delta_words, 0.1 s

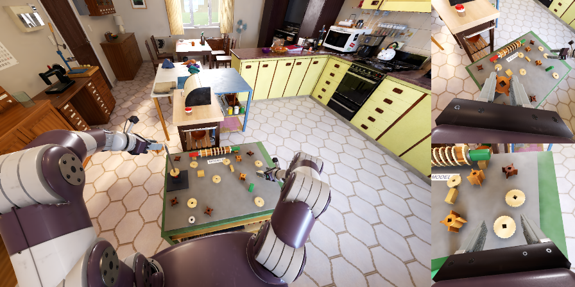R 319 815 552, -31 70 64, 90 0 44, 74. L -271 466 460, 41 70 59, 82 0 -57, 31. Base. Camera 875, 0 71 71, 100 0 0

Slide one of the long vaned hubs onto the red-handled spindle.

R left 2 down 4 away 2 L right 2 away 3 close 6 B500500500
